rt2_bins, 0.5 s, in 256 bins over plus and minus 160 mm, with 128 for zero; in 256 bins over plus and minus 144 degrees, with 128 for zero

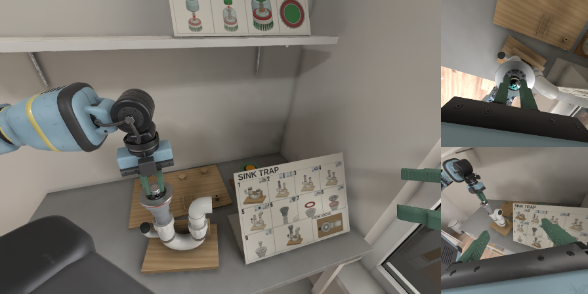R 443 -138 422, 23 89 -40, 96 -27 -4, 110. L 339 344 302, -1 1 -100, 75 -66 -1, 22. Base. Camera 116 41 645, 75 38 -55, 45 -89 0

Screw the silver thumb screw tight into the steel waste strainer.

0 128 128 128 128 128 128 0 127 128 128 127 128 75 254 128 128 128
